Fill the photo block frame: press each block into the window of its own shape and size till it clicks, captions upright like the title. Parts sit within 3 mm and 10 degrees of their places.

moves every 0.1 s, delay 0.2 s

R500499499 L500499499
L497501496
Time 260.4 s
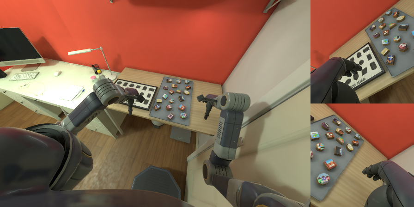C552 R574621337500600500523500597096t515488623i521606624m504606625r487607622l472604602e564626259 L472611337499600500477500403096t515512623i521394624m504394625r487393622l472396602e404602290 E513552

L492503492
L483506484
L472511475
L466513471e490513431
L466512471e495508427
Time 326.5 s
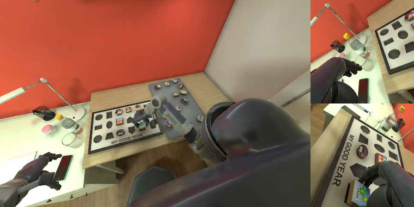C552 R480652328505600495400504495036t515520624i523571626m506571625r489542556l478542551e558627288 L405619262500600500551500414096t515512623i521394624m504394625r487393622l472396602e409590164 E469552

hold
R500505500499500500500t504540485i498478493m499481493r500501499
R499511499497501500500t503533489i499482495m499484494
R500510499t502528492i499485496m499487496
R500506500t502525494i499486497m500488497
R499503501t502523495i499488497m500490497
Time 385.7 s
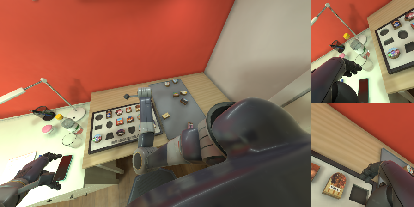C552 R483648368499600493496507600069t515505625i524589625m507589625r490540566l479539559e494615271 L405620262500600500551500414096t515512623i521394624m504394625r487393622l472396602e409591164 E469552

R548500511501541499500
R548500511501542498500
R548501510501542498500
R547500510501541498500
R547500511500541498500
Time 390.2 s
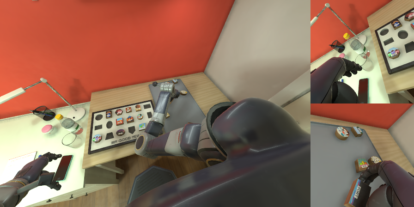C552 R528648380498600501550500587047t515514624i524576625m507577625r490541556l478541551e494613284 L405619262500600500551500414096t515512623i521394624m504394625r487393622l472396602e409591164 E469552

R475501495498459502500e515508505
R475500495499458502500e513505511
R475501495499458501500e510503516
R475501495498458501500e507499521
R475500495498458501500e504495525
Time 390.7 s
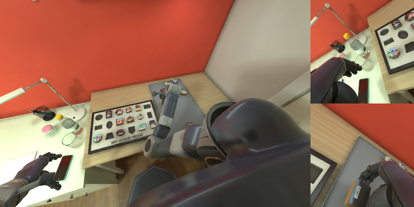C552 R514648377497600498472501596047t515514624i524576625m507577625r490543556l478541551e503620284 L405620262500600500551500414096t515512623i521394624m504394625r487393622l472396602e409591164 E469552

R475500495499458501500e502492527
R476500495499458501500e502490528
R476499495498458500500e502488528
R475500494499459500500e502487528
R476501495499460500500e501486526
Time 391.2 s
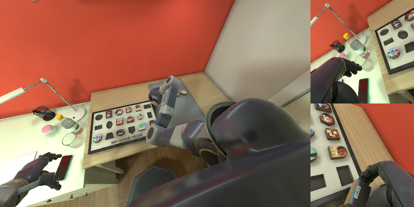C552 R500648374501600495411503546047t515514624i524576625m507577625r490543556l478541551e506617296 L405620262500600500551500414096t515512623i521394624m504394625r487393622l472396602e409591164 E469552

R479504495499463500500
R482506496499469500500
R488507497500479500500
R494507498500488500500
R498504498
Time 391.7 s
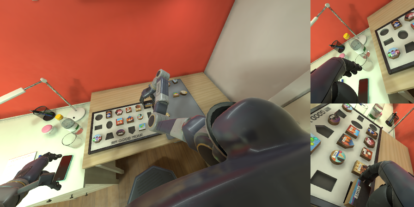C552 R487651372505600495402504479047t515514624i524576625m507577625r490543556l478541551e507610309 L405620262500600500551500414096t515512623i521394624m504394625r487393622l472396602e409591164 E469552

hold
hold
hold
R499505500t504537489i498480495m499481494
R498511501499501500500t503531493i498483497m499484496
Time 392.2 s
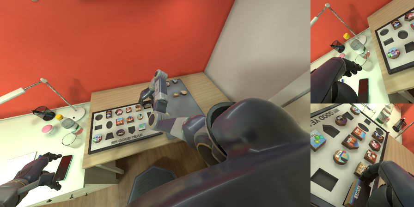C552 R486652372506600495404504473047t515514624i524576625m507577625r490543556l478541551e507610311 L405619262500600500551500414096t515512623i521394624m504394625r487393622l472396602e409591164 E469552

R499510500t503527494i498485497m499486496
R500506500t502524495i498487497m500488497
R500503501t501522496i499488498
R499501501501500501500t501520497m500489498
R499501500502500503500t501519497i499489498m500490498
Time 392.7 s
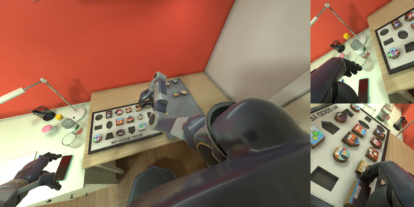C552 R485657372506600494404504474048t516514624i523577625m506577625r490543556l478541551e508610311 L405620262500600500551500414096t515512623i521394624m504394625r487393622l472396602e409591164 E469552

R500501500502500504500m500491498
R501502499502500504500t501519498i499490499
R502502499503500504500t500518498i499491499m500492498
R502501499502500503500
hold
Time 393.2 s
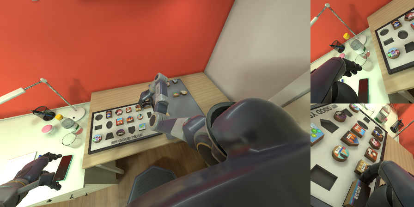C552 R485657373500600497404499473049t516513624i523576625m507576626r490543556l478541551e508611310 L405619262500600500551500414096t515512623i521394624m504394625r487393622l472396602e409591164 E469552

Rm499492498
hold
Rt501517498
R501501500
R500501501
R500502501
hold
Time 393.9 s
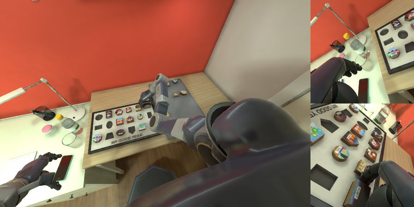C552 R485657373499600498404498473049t516513624i523576625m506576626r490543556l478541551e508611310 L405620262500600500551500414096t515512623i521394624m504394625r487393622l472396602e409591164 E469552

hold
R501497500
R501491500
R502487499498500496500
R503487497496500493500
R502492498497500495500
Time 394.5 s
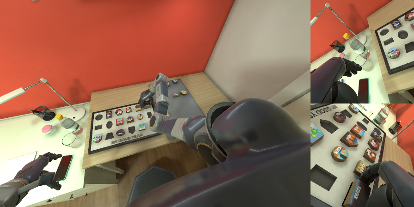C552 R485656373499600498404498473049t516512624i523576625m506576626r490543556l478541551e508611309 L405620262500600500551500414096t515512623i521394624m504394625r487393622l472396602e409591164 E469552

hold
hold
hold
R501505499t499517498i500492499
R501511498500499500500
